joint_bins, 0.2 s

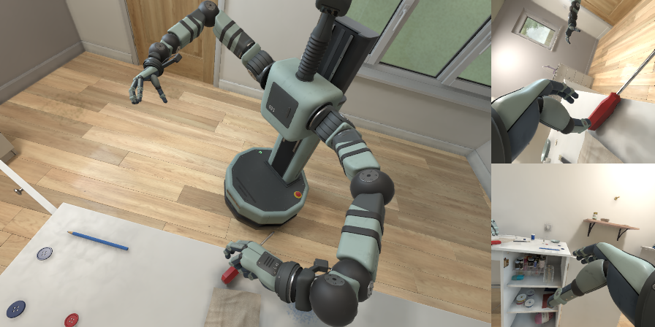R joints 144 60 27 105 -13 -19 -30, 550 -180 852, 11 79 -60, 88 20 43, 81, tips 13 -10 103, 18 89 104, 3 90 105, -11 90 102. L joints 120 50 31 43 -39 -80 -71, 585 383 827, 31 -27 -91, -18 93 -33, 43, tips 13 -11 105, 20 -67 105, 5 -67 105, -8 -34 55. Torso joints 431. Camera 716 444 1333, -46 -43 -78, -80 57 17

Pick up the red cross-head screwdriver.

128 128 128 128 128 128 128 255 128 128 128 128 128 128 128 128 128 128 128 128 117 132 141 127 130 124 121 130 128 130 128 128 127 128 128 128 128 128 128 129 128
